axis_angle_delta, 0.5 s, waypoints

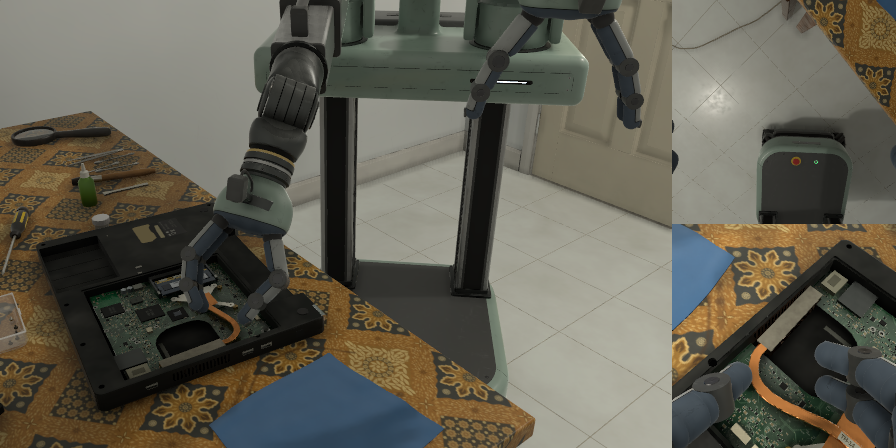R 740 -200 44, 65 -20 -73, -15 -98 14, 38, tips 0 -28 146, 12 27 147, -12 27 147. L 678 132 264, 0 0 -100, 0 -100 0, 126, tips 0 75 145, 12 -74 147, -12 -74 147. Camera 1325 -6 465, -88 -10 -47, -12 99 0

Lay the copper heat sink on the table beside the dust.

right position: 2.5 -0.5 0.3; rotation: 0.82 -0.27 -0.51 13.8; gripper: 1.9; thumb: 0.0 1.0 0.0; index: 0.0 -1.0 0.0; middle: 0.0 -1.0 0.0
left position: 0.0 0.0 0.0
